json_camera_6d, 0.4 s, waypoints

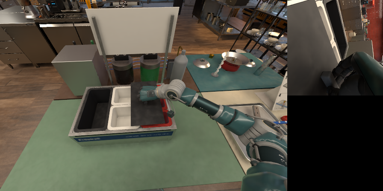R 11 14 654, -9 7 99, -99 7 -10, 11, tips 16 35 124, 21 60 126, 4 61 126, -12 56 121, -28 57 109. Base. Head -2 49. Camera 742, 0 -66 -75
{"arm": {"position": [0.011, 0.014, 0.654], "rotation": [0.074, 0.995, -0.067, -0.993, 0.067, -0.098], "gripper": 0.011, "thumb": [0.016, 0.035, 0.124], "index": [0.021, 0.060, 0.126], "middle": [0.004, 0.061, 0.126], "ring": [-0.012, 0.056, 0.121], "little": [-0.028, 0.057, 0.109]}, "base": [0.000, 0.000, 0.000], "head": [-0.029, 0.850]}

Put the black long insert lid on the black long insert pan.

{"arm": {"position": [-0.145, 0.022, 0.657], "rotation": [0.055, 0.996, -0.065, -0.996, 0.050, -0.075], "gripper": 0.000, "thumb": [0.016, 0.051, 0.118], "index": [0.021, 0.051, 0.122], "middle": [0.005, 0.054, 0.123], "ring": [-0.012, 0.055, 0.121], "little": [-0.028, 0.057, 0.109]}, "base": [0.000, 0.000, 0.000], "head": [-0.029, 0.850]}
